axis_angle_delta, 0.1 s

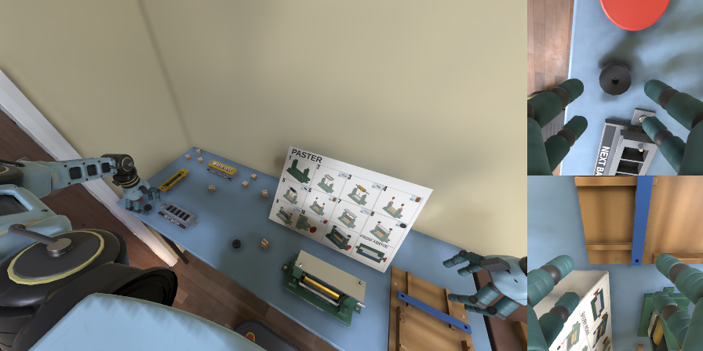R 456 -324 142, 0 24 -97, -100 0 0, 66, tips 19 -41 131, 19 41 131, -19 41 131, -19 -41 131. L 278 655 37, 0 0 -100, 98 20 0, 49, tips 18 31 131, 19 -34 131, -19 -33 131, -19 33 131. Base. Camera 124 39 637, 62 34 -71, 48 -88 0

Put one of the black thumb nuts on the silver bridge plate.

right position: 0.0 0.0 0.0; gripper: 6.6; thumb: 0.0 0.0 0.0; index: 0.0 0.0 0.0; middle: 0.0 0.0 0.0; ring: 0.0 0.0 0.0
left position: 0.0 0.0 -1.8; rotation: 0.69 -0.02 -0.72 0.1; gripper: 2.7; thumb: 0.0 -1.2 0.0; index: 0.0 1.2 0.0; middle: 0.0 1.2 0.0; ring: 0.0 -1.2 0.0
